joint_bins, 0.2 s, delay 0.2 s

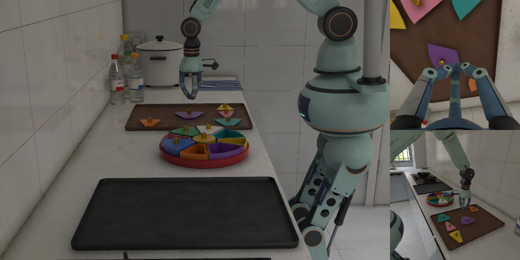R joints 3 39 101 1 35 -49, 506 -29 100, 0 0 -100, 70 71 0, 0, tips 0 -7 147, 7 4 147, -6 4 147. Torso joints 315. Base. Camera 495 1697 514, 0 -95 -30, -100 0 -1

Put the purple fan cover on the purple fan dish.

132 129 126 129 129 112 54 128 126 129 129 129 128 127 129 128 128 128 128 128
